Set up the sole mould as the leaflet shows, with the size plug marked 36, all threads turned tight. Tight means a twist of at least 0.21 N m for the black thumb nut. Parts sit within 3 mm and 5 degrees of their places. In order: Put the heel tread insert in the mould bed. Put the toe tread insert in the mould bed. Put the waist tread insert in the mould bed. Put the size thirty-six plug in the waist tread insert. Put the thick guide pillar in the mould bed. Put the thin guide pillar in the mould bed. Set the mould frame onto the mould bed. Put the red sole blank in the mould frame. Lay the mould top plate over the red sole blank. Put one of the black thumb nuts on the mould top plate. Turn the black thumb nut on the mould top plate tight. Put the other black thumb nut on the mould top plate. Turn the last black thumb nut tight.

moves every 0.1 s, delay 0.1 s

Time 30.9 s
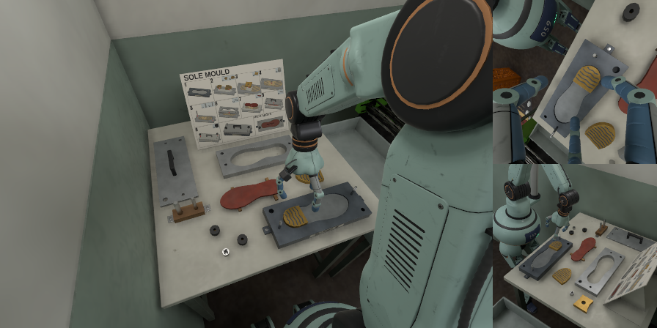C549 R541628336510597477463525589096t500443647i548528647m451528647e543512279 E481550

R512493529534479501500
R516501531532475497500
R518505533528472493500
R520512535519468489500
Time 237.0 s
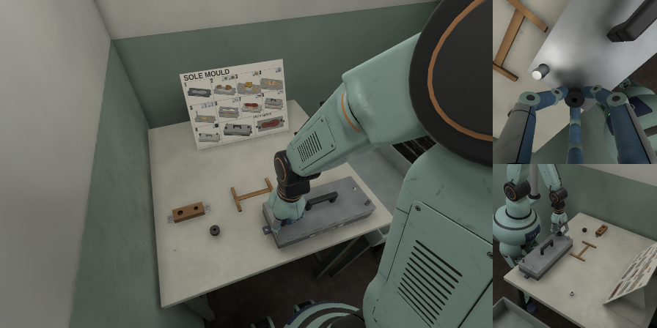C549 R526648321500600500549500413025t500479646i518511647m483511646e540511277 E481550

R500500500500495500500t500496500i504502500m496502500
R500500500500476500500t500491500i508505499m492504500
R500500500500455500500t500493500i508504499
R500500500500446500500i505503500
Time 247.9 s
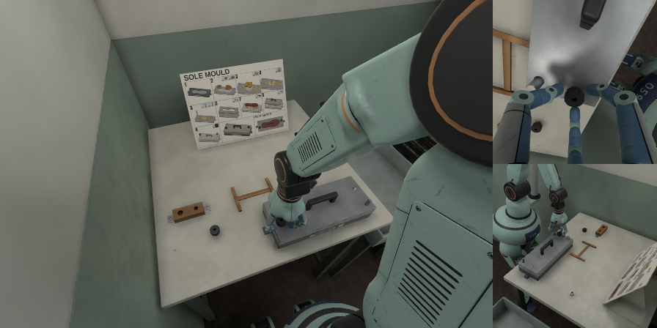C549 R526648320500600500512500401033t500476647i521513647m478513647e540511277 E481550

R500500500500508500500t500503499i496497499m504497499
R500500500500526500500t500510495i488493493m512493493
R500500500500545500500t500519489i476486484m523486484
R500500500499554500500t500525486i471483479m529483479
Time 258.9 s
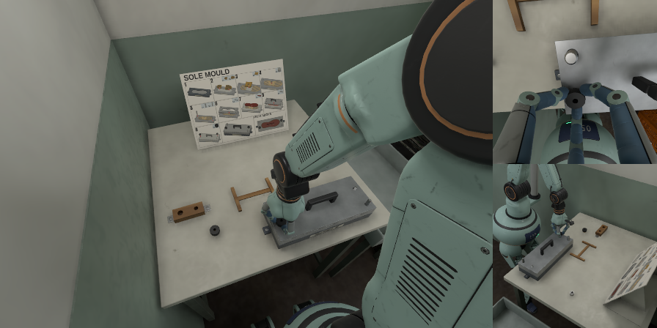C549 R526649321501600500596499474025t500480645i521506646m485513645e540512278 E481550

R500497499t500496500i503503500m495502500
R500489499t500494501i503506500m493501501
R500480500i503507500
R500477500t500496501i501505500m496500501
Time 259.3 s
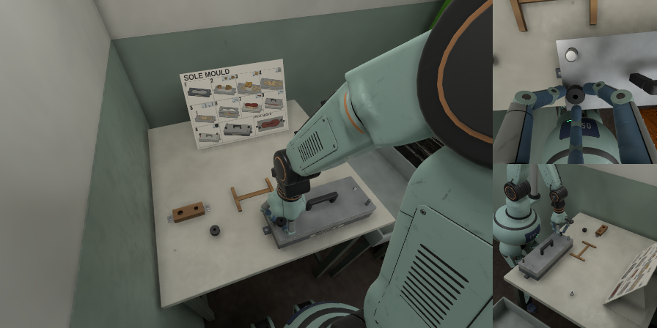C549 R526645320500600500596500473036t500474646i524512646m478515646e541510273 E481550

R501480500
R500488500
hold
R500499501
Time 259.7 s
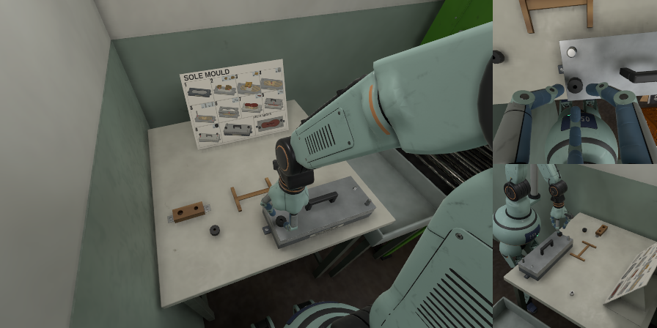C549 R526639320500600500596500473039t500472647i525514646m477514647e543509268 E481550

hold
R499499500t500499500m498500500
R497492500502498501500
R493485502505493502500t500499500
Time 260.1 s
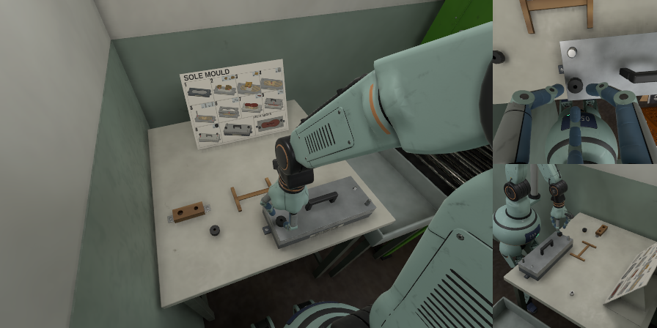C550 R525638321500600501597500474040t500472647i525514646m475514647e544508266 E481550

R482484504511484504500
R470488507516476505500
R463493508517470504500
R459496508517465503500
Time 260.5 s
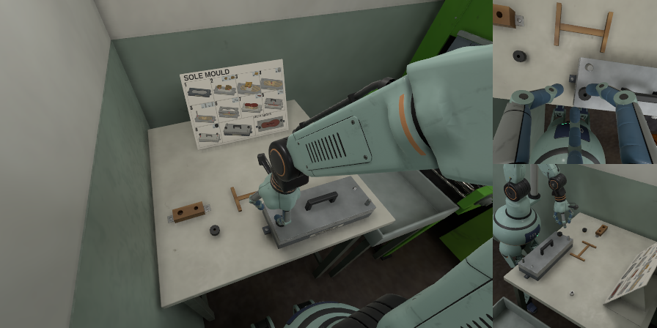C549 R514632324491598520599508508041t500471647i525514646m475515647e546507259 E481550

R459501504514463501500
R459506500511462498500
R459513497507462495500
R459520495502462492500
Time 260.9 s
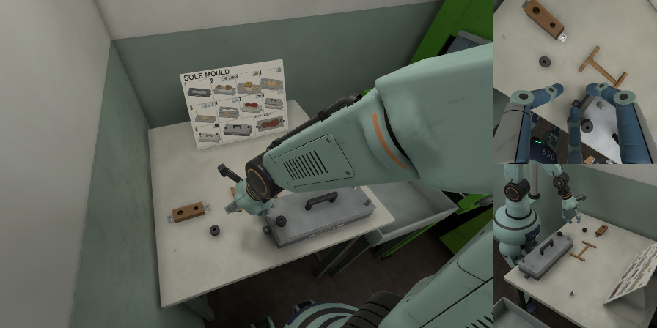C549 R496634325480594527579500561041t500471647i525514646m475515647e543508264 E481550

R461526495497464488500
R463529494493465485500
R467530493490468484500
R473529494489473485500
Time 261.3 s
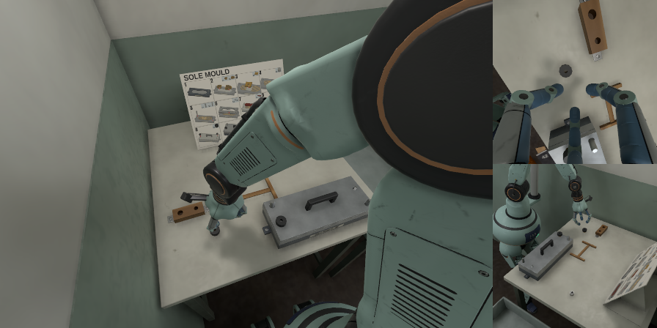C549 R480647322491599510537495593041t500471647i525514646m475515647e526515280 E481550

R482525496492482490500
R491519497495490495500
R497510499
hold
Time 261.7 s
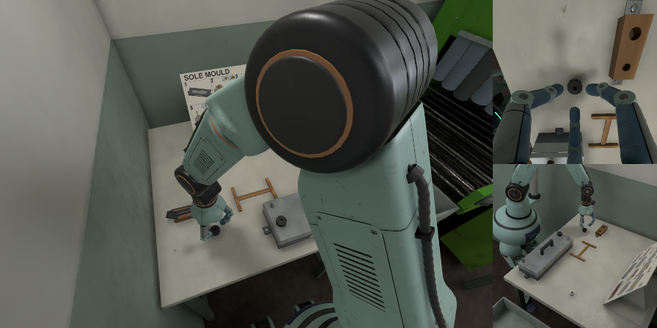C549 R476655320500600500519500598041t500471647i525514646m475515647e516522287 E481550

hold
R500500500500500500500
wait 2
R502506501
R503512502
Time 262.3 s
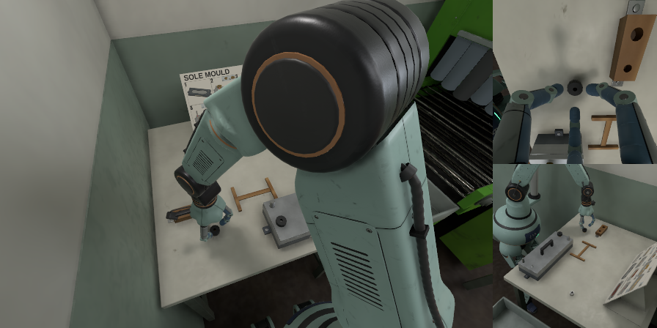C549 R475655320500600500519500598041t500471647i525514646m475515647e515522288 E481550

R502517502
R501518501
R500515500
R500510499
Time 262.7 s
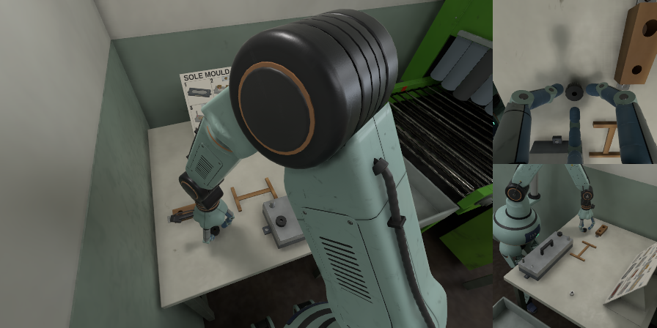C549 R476662321500600500519500598041t500471647i525514646m475515647e512526291 E481550

R500505500
R500502500
hold
hold
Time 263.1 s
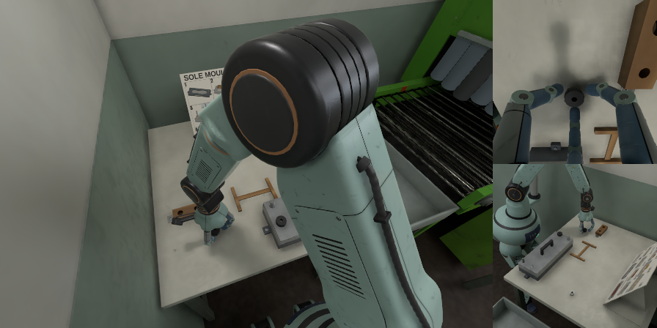C549 R476665321500600500519500598041t500471647i525514646m475515647e511527292 E481550

Rt500512500i490494500m510494500
hold
Rt500508500i493496500m508496500
Rt500504498i494497497m507496497
Rt500510495i487493493m513492493
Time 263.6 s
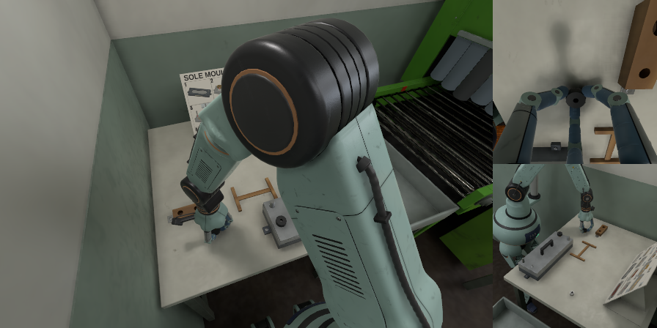C549 R476664321500600500519500598026t500480647i519511647m481511648e511527292 E481550

Rt500515492i480489488m520489488
hold
R500499500i481489489
R500494500t500514493
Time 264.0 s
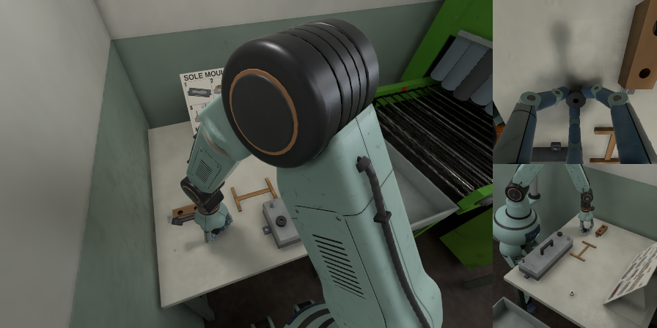C549 R476664321500600500519500598023t500481646i518510646m482510646e512527292 E481550

R500488500i480488488m520489488
R500484500t500515492
R500484500i479488488
R500490500
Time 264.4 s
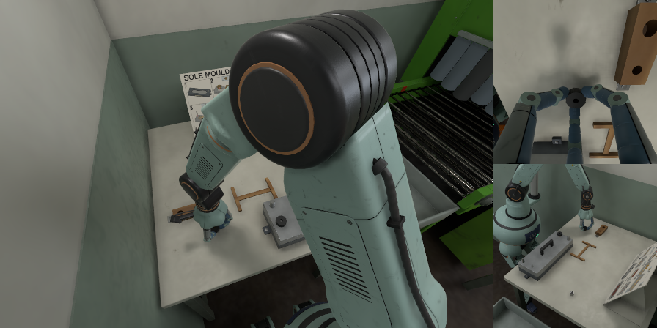C549 R476659321500600500519500598023t500481646i518510646m483510646e515523289 E481550

Rm520489488
hold
hold
R506493502501496500500
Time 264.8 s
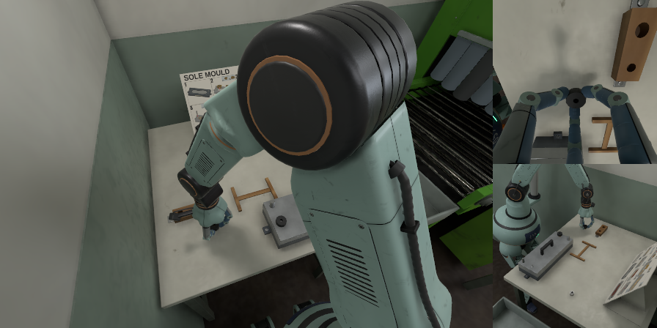C549 R476658321500600500519500598023t500481646i518510646m483510646e515523289 E481550

R514485505502490501500
R527479509504481502500
R539477513506472502500
R547476516508466500500
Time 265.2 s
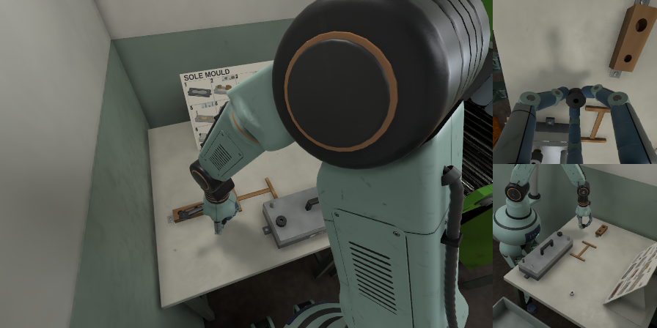C549 R487649325497600505492494600023t500481646i518510646m483510646e526517283 E481550

R551477517510464499500
R553478517510464497500
R554480518510464495500
R556482518509463492500
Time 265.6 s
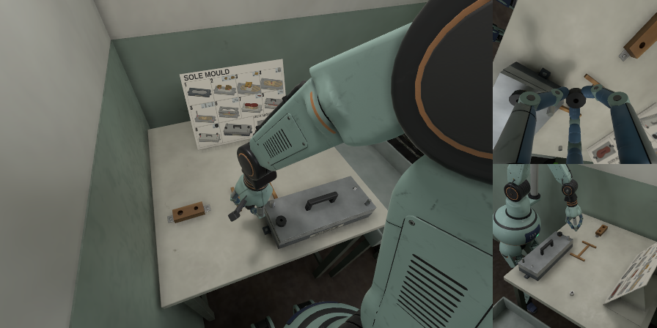C549 R509640333493598517442482579023t500481646i518510646m483510646e539510273 E481550

R557485518508463490500
R558488518506463488500
R558490518503464487500
R558492518500464487500
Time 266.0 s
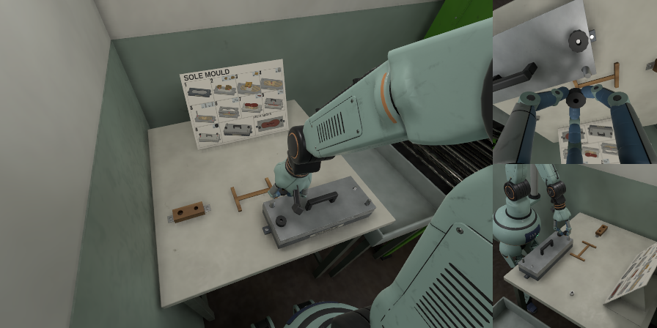C549 R534634340496597522407488535023t500481646i518510646m483510646e545509268 E481550

R559495518498464488500
R560497518496463489500
R560498517494463490500
R559499516492462492500
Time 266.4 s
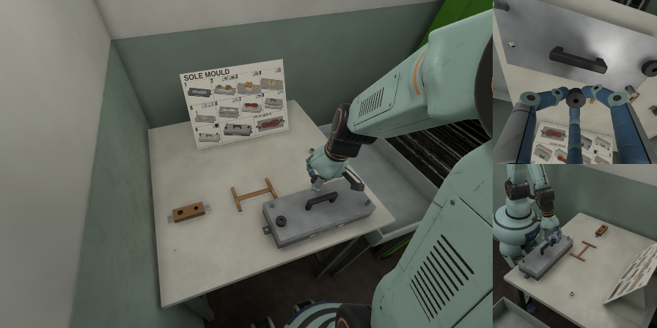C549 R560632347499599515402502480023t500481646i518510646m483510646e548510275 E481550

R559501515491462494500t500515493i479488487m521490488
R556504514491463495500
R548508512491468496500
R533512508494478497500
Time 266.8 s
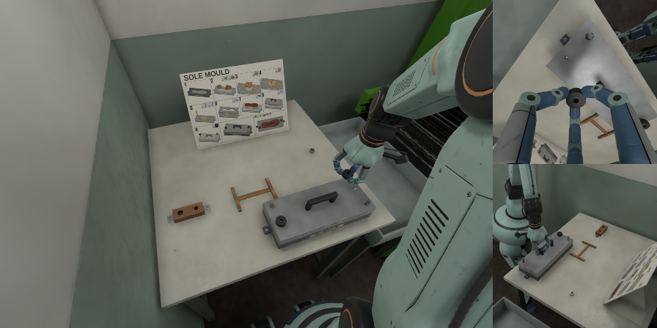C549 R583634353500600501427501432023t500481646i518510646m483510646e557516289 E481550

R518513504497488499500
R507509501498494499500
hold
hold
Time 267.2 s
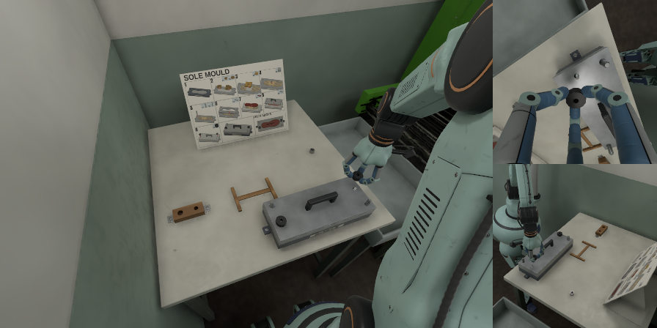C549 R588637354501600498435499424023t500481646i518510646m483510646e559519293 E481550

R500500500
hold
hold
R504508498
R508515496
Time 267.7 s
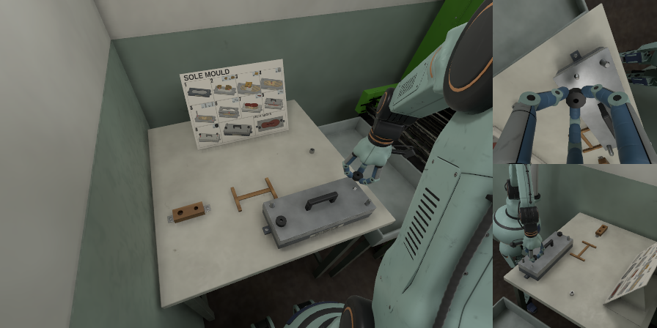C549 R588639353501600498435499424023t500481646i518510646m483510646e560519294 E481550

R509518496
R506517497
R503512498
R501507499500500500500
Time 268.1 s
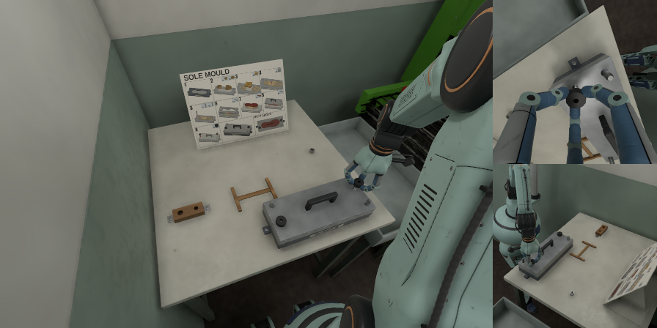C549 R591646352501600498435499424023t500481646i518510646m483510646e562521297 E481550

R500506500
R500505500
R500504500
R500503500
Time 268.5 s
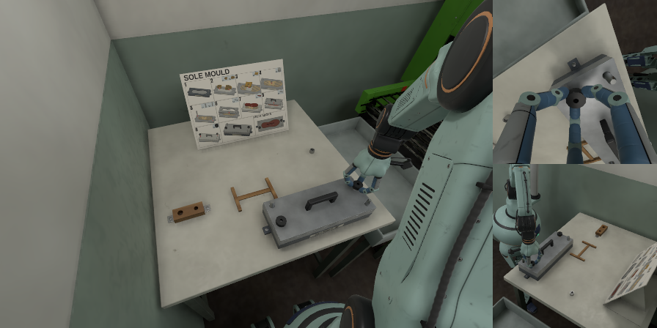C549 R591648352501600498435499424023t500481646i518510646m483510646e563522299 E481550

R500502500
hold
hold
R500502500
R500503500
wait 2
R500502500500507501500
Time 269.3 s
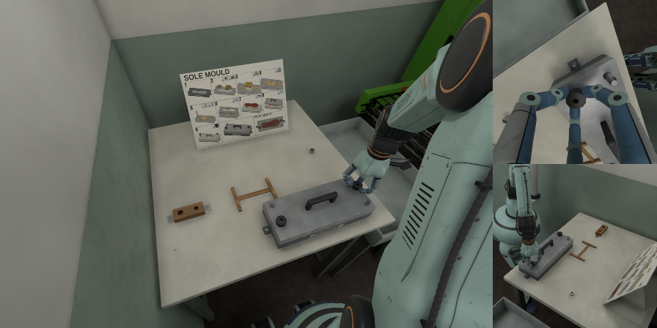C549 R591648352501600498435499424023t500481646i518509646m483510646e563522299 E481550

R501502500500516501500
R501502499500532500500t501515493i478490487m519489489
R501502499500547500500
R501502498500553501500
